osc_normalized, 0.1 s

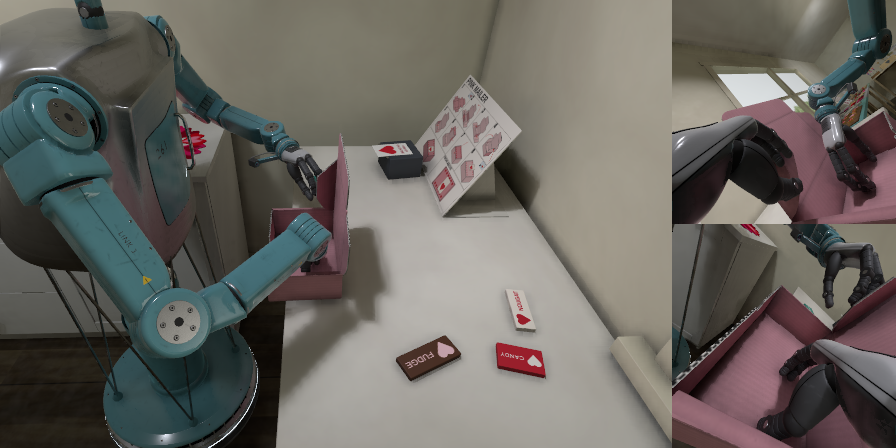R 416 -75 767, 0 1 -100, 16 99 1, 65, tips 15 5 124, 22 84 125, 4 86 125. L 427 74 889, 38 -63 -67, -35 57 -74, 29, tips 15 -24 124, 22 -70 126, 4 -67 125. Base. Camera 418 -768 1446, 6 79 -61, 100 -6 2

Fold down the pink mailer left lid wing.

[0.000, 0.000, 0.000, 0.000, 0.000, 0.000, -0.32, 0.000, 0.000, 0.000, 0.000, 0.000, 0.000, 0.000, 0.000, 0.000, 0.034, -0.042, 0.009, 0.006, 0.002, 0.040, 0.37, 0.000, 0.000, 0.000, -0.004, 0.006, -0.001, -0.001, -0.007, 0.004, 0.000, 0.000, 0.000]
